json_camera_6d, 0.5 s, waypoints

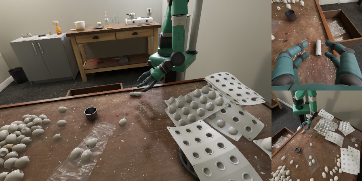R 33 -32 872, -75 56 35, 0 -54 84, 48, tips 18 -32 146, 18 32 147, -18 32 147, -18 -32 146. Camera 520, -7 -84 -53
{"arm": {"position": [0.033, -0.032, 0.872], "rotation": [-0.659, -0.634, -0.404, 0.000, -0.538, 0.843], "gripper": 0.048, "thumb": [0.018, -0.032, 0.146], "index": [0.018, 0.032, 0.147], "middle": [-0.018, 0.032, 0.147], "ring": [-0.018, -0.032, 0.146]}}

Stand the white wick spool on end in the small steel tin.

{"arm": {"position": [0.030, -0.026, 0.885], "rotation": [-0.657, -0.649, -0.383, 0.042, -0.539, 0.842], "gripper": 0.048, "thumb": [0.018, -0.032, 0.146], "index": [0.018, 0.032, 0.147], "middle": [-0.018, 0.033, 0.147], "ring": [-0.018, -0.032, 0.146]}}
